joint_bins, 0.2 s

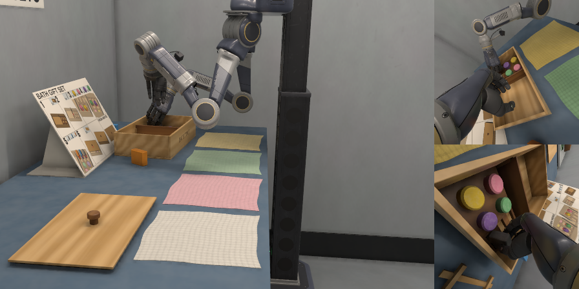R joints -48 5 47 105 19 -84 -100, 447 -137 61, 48 -25 -84, 3 96 -26, 20, tips 16 28 125, 21 63 125, 4 62 124, -13 59 122, -27 59 109. L joints 41 33 -41 109 68 -115 -53, 372 141 202, 0 0 -100, 1 100 0, 30, tips 15 -24 124, 21 -69 125, 4 -69 125, -12 -70 121, -27 -72 109. Torso joints 635. Base. Camera 34 1750 475, 8 -96 -26, -100 -8 2

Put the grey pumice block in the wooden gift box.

125 121 126 131 130 139 134 12 128 128 128 128 128 128 128 128 128 128 128 128 128 128 128 128 128 128 128 128 128 128 79 128 128 128 128 128 128 128 128 128 128 128 128 128 128 128 128 128 128 128
